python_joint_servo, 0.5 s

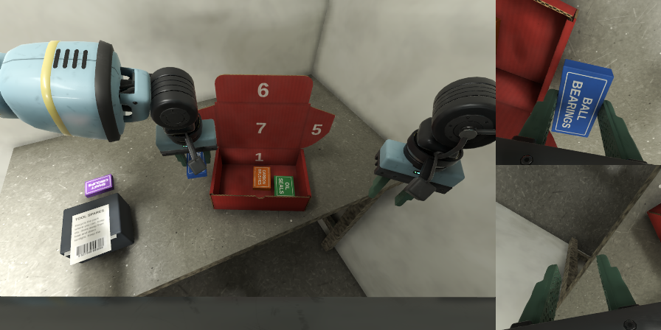R joints 137 60 -122 125 -86 74 -98, 402 -281 150, 0 1 -100, 36 93 1, 40. L joints 123 29 -110 106 81 -73 87, 511 125 132, 22 4 -97, -17 99 1, 45. Torso joints 441. Base. Head 0 52. Camera 170 0 546, 62 0 -79, 0 -100 0
right.servo_j([2.390, 1.045, -2.133, 2.176, -1.499, 1.290, -1.707])
right.gripper.move(0.040)
left.servo_j([2.141, 0.514, -1.914, 1.842, 1.414, -1.273, 1.525])
left.gripper.move(0.045)
torso.move(0.441)
base.move(0.000, 0.000, 0.000)
head.move(0.001, 0.907)

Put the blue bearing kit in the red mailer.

right.servo_j([2.388, 1.042, -2.133, 2.176, -1.500, 1.289, -1.704])
left.servo_j([2.077, 0.261, -1.882, 1.624, 1.433, -1.234, 1.373])
left.gripper.move(0.042)
head.move(0.003, 0.905)
